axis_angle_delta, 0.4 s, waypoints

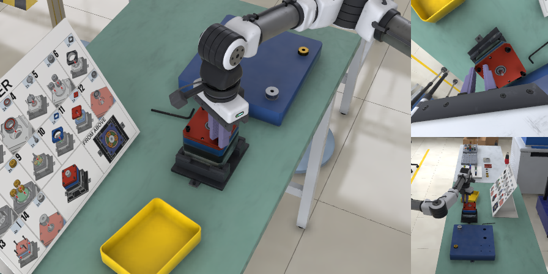R 669 277 117, -1 1 -100, 95 -30 -1, 18. Camera 203 979 1024, 39 -55 -73, -81 -59 1

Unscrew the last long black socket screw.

position: -0.1 0.1 0.0; rotation: 0.00 0.00 -1.00 22.7
